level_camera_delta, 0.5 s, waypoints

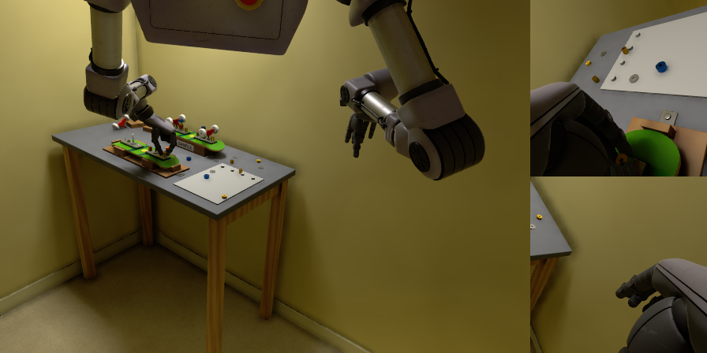R 285 343 979, 0 100 0, 9 0 100, 96, tips 15 -12 123, 26 105 124, 5 106 125, -16 106 122, -40 102 103. L -322 502 1210, -1 100 0, -96 -1 -28, 5, tips 16 -37 124, 21 -58 125, 5 -55 125, -11 -41 63, -27 -38 57. Base. Camera 1348, 4 43 90, 100 -8 0

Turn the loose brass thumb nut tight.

R500500500 L500499500500561499495t501485495i499507497m500508497r500499494l500499496 B500500500
